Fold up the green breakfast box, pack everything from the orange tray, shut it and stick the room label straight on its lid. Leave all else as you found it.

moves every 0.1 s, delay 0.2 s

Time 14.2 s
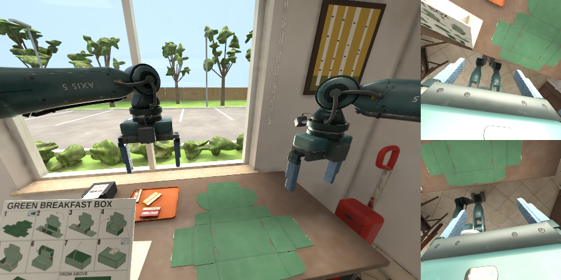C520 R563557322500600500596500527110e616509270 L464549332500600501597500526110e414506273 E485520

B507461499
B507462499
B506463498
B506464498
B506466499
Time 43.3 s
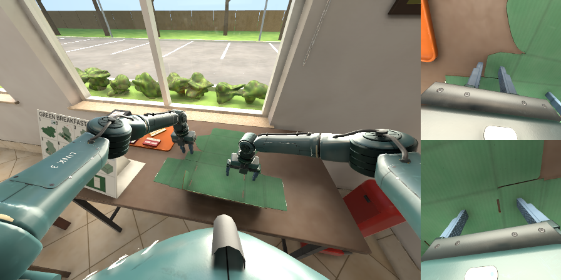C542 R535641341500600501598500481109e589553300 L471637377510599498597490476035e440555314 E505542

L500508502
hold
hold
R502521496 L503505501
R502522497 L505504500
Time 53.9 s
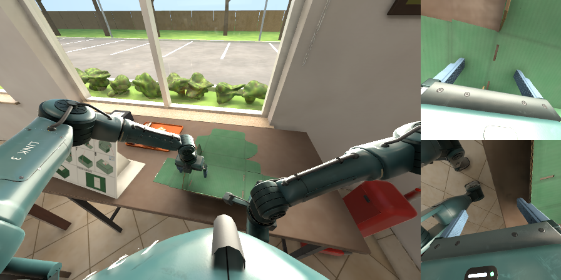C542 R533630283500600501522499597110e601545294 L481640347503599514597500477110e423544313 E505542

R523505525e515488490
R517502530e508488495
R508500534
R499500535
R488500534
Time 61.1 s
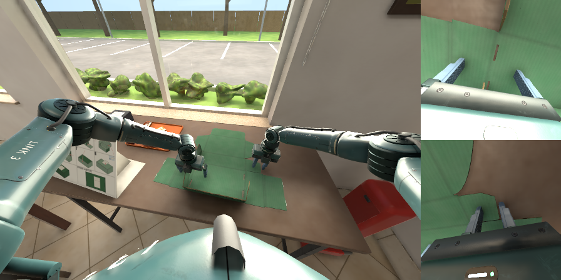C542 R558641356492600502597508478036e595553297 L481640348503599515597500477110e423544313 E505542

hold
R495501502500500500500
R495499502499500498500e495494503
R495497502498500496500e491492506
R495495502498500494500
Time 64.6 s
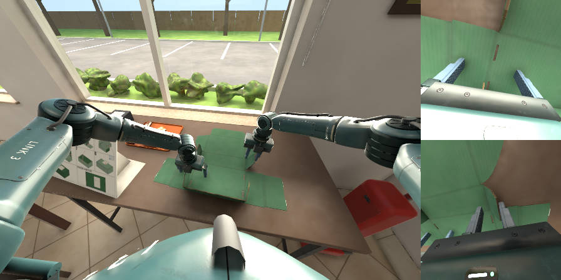C542 R546627358490599503597510479035e592545299 L481640348503599515597500477110e423544313 E505542

R469506509501500507500e485509505
R471511508501500506500
R475516508501500506500
R479520507501500505500
R485522505501500503500
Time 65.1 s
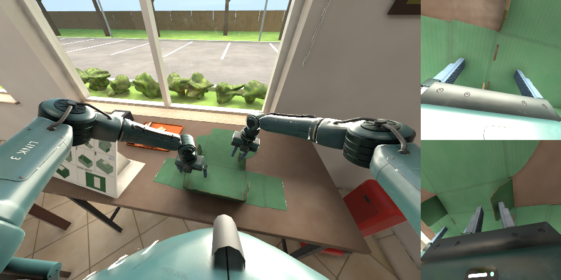C542 R531629361479598505595522479035e584548302 L481640348503599515597500477110e423544313 E505542

R490522504
R495517503
R498509502
R504494501500500499500
R510483500499500497500
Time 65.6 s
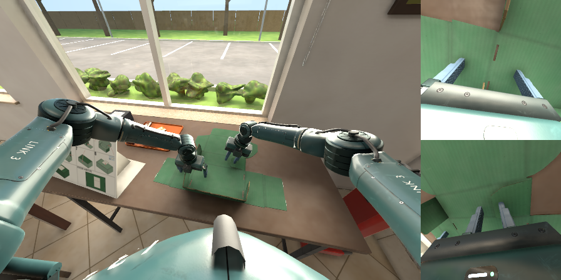C542 R525638363475597506594526479035e578556303 L481640348503599515597500477110e423544313 E505542

R518476499498500495500e513476500
R523478497498500493500e513476500
R527488497497500491500
R526499497496500490500
R523508501495500491500
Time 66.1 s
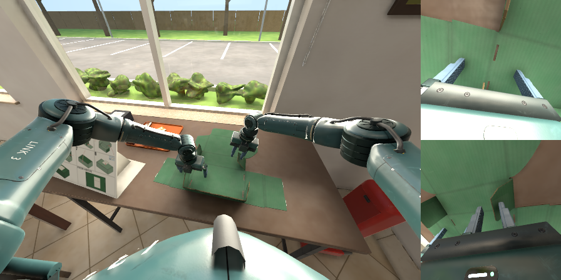C542 R533628361483598505596517479035e583548303 L481640348503599515597500477110e423544313 E505542

R517513504495500493500
R514516505495500494500
R512516505496500495500
R508511504497500497500
hold
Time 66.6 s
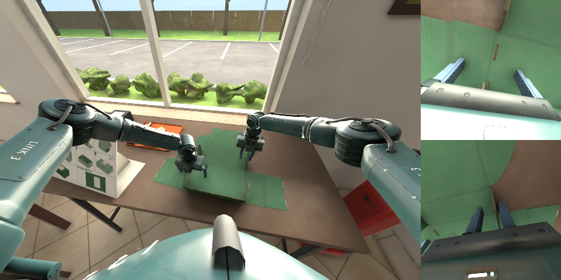C542 R543632361497600497598502478035e580549303 L481640347503599515597500477110e423544313 E505542

hold
hold
R500502502500500500465
hold
hold
hold
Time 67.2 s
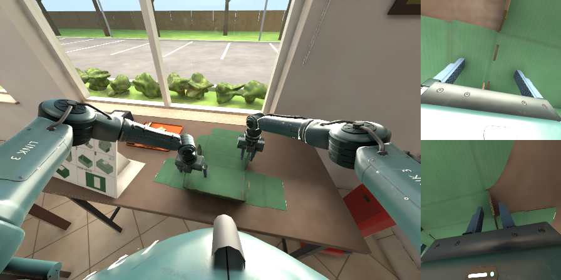C542 R544634362499600495598500479029e578551304 L481640348503599515597500477110e423544313 E505542

hold
hold
hold
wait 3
R498497497502500500505 L497522496
R497493491504500499500 L497523496
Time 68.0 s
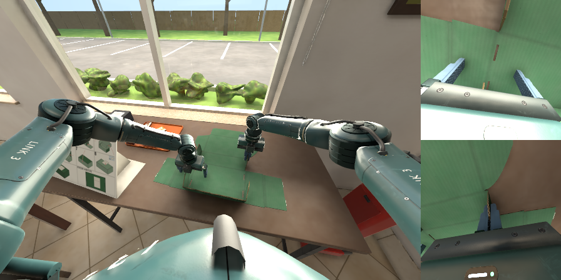C542 R545634362499600495598500479002e578551304 L481640348503599515597500477110e423544313 E505542

R495490486503500499500
R494491483502500500500 L496523496
R493493482502500500500e514484496
R493496481502499500500
R492498480502499500500
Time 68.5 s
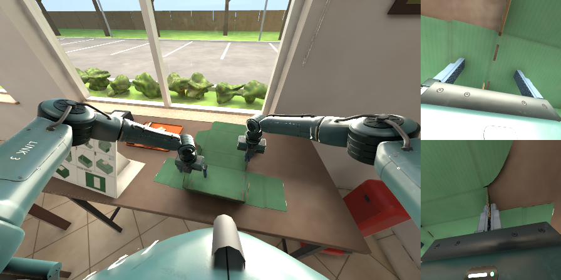C542 R544631357502600503598499478003e586545302 L481640347503599514597500476110e423544312 E505542

R492500479502499500500
R491504479502499500505
R491507479502499500500
R492510479501499500500
R492513480501499501500
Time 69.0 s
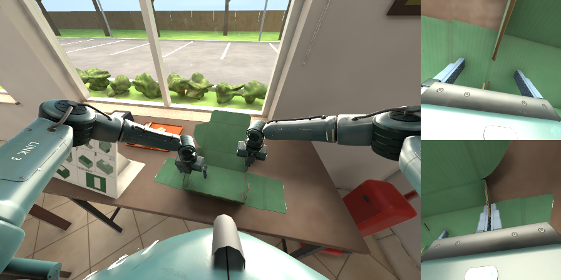C542 R542629348504599513597499477003e592539300 L481641347503599514597500475110e423544313 E505542

R493516481501499501500
R493518482502498500500e500503501
R493520484502498500500
R494520486501499500500
R496516491
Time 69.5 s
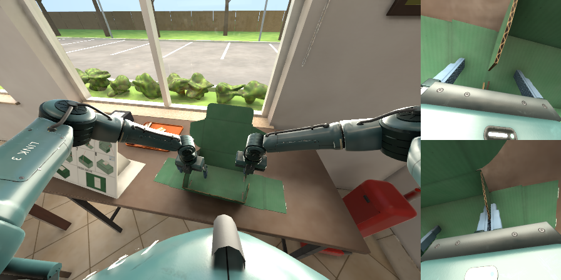C542 R540632339506597522598499478003e593539299 L481640348503599515597500475110e423544313 E505542

hold
hold
hold
R498508498498499501490 L497513498499498500460
R497511496 L498504500499499500460
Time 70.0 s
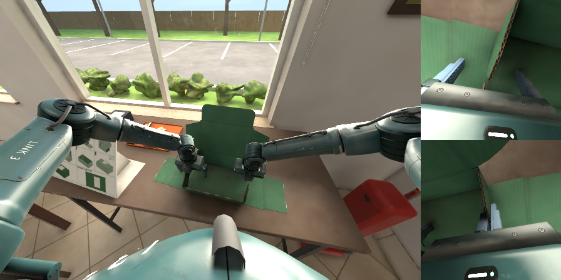C542 R539636337506597524597500478003e593540299 L481640347503599515597500475110e423544313 E505542

R497514495 L500494500501499499460
R497515494 L501487500505500498460
R499514494 L500485497513500497460e482493494
R499515494 L497490493520500495460e476502491
R498513495 L497495490522499494462e476508490
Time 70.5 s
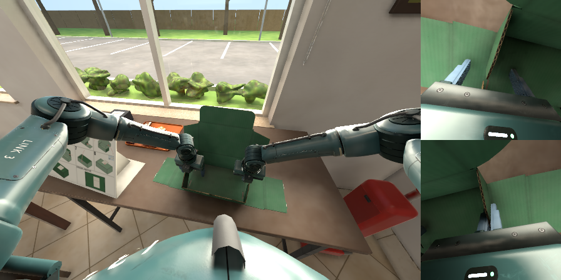C542 R539637335506597524597500477003e593541299 L481637346504598517597500475081e421541311 E505542

L498499491519499494500e481513491
L500506496512500496500e490515494
R500508498 L500514500e499514498
L501514505e504509501
L501515507e506508502
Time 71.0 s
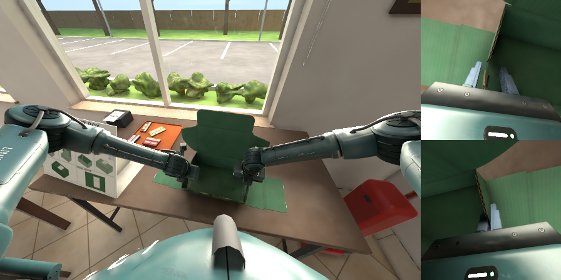C542 R538639334506597524598500478003e593542299 L480635342512587548597500475034e411547307 E505542

L502516509e507510502
L502517510e507510502
L502517509e507509502
L501516507
L500514503
